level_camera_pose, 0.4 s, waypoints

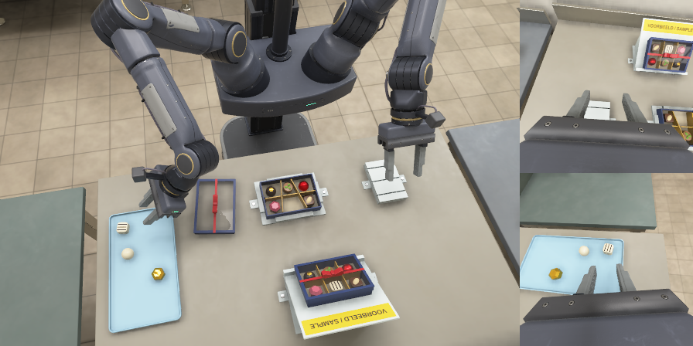R -247 775 280, -62 75 -23, -35 0 94, 36. L 354 704 356, 12 74 -66, -98 0 -18, 60. Camera 851, 2 89 45, 100 -3 0
R438694320438575477465500594036 L588676339512574434402500482060

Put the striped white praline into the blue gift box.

R421697315436576499498500600036
